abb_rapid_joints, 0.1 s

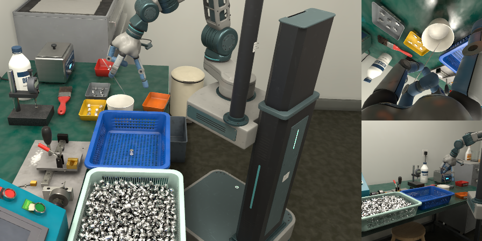R joints 21 -100 6 112 14 35 -61, 365 362 947, 27 38 -88, -65 75 12, 0, tips 0 -5 156, 127 0 135, 0 13 158, 23 0 98. Torso joints 516. Camera -661 1126 1546, 56 -63 -53, -72 -69 6
MoveAbsJ [21.0,-100.4,6.5,112.3,13.9,34.8,-60.9], vmax, fine, tool0;
g_MoveTo 0.0;
Set_thumb [0.0,-5.4,155.5];
Set_index [127.1,0.0,134.9];
Set_middle [0.0,13.0,157.7];
Set_ring [23.4,0.0,98.4];
Set_torso [515.6];

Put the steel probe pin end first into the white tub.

MoveAbsJ [21.3,-100.7,8.5,114.5,13.2,31.0,-59.5], vmax, fine, tool0;
Set_thumb [0.0,-4.3,154.9];
Set_index [126.8,0.0,135.2];
Set_middle [0.0,10.4,156.8];
